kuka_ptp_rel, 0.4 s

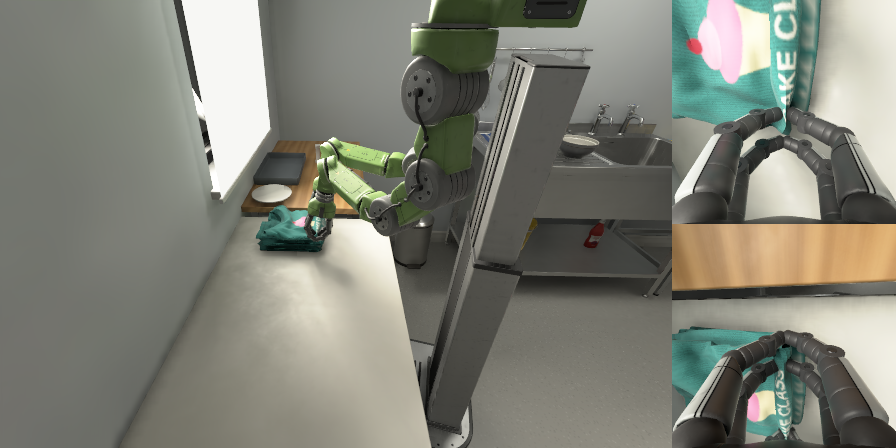R joints 7 -26 51 71 152 103 -53, 462 -227 68, 19 5 -98, -95 -24 -20, 0, tips 18 -4 147, 18 5 148, -18 7 145, -18 -11 146. L joints -42 -10 39 68 27 -110 91, 419 -54 70, 19 5 -98, -95 -24 -19, 1, tips 19 9 145, 18 -9 145, -18 -5 143, -18 5 143. Torso joints 824. Base. Camera 97 839 711, 23 -82 -53, -96 -27 1

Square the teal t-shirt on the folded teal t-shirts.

R: PTP_REL {A1 0.06, A2 -0.24, A3 -0.03, A4 0.18, A5 0.06, A6 -0.12, A7 -0.01}
R: GRIP(0.1)
L: PTP_REL {A1 -0.18, A2 -0.36, A3 0.18, A4 0.26, A5 0.05, A6 -0.14, A7 0.24}
L: GRIP(0.4)
